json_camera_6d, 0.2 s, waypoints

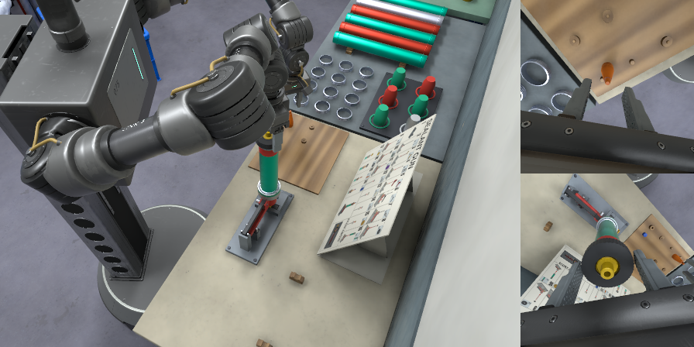R 22 -93 1006, 3 58 82, -45 -72 53, 72. L 103 -231 1400, 2 58 82, -95 26 -16, 44. Base. Camera 1109, -2 -58 -82
{"right": {"position": [0.022, -0.093, 1.006], "rotation": [-0.895, 0.377, -0.239, -0.446, -0.724, 0.526], "gripper": 0.072}, "left": {"position": [0.103, -0.231, 1.400], "rotation": [0.301, 0.774, -0.558, -0.954, 0.257, -0.157], "gripper": 0.044}, "base": [0.000, 0.000, 0.000]}

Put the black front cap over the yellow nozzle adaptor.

{"right": {"position": [0.021, -0.093, 1.006], "rotation": [-0.894, 0.378, -0.239, -0.447, -0.724, 0.525], "gripper": 0.080}, "left": {"position": [0.103, -0.231, 1.400], "rotation": [0.300, 0.774, -0.558, -0.954, 0.257, -0.156], "gripper": 0.044}, "base": [0.000, 0.000, 0.000]}
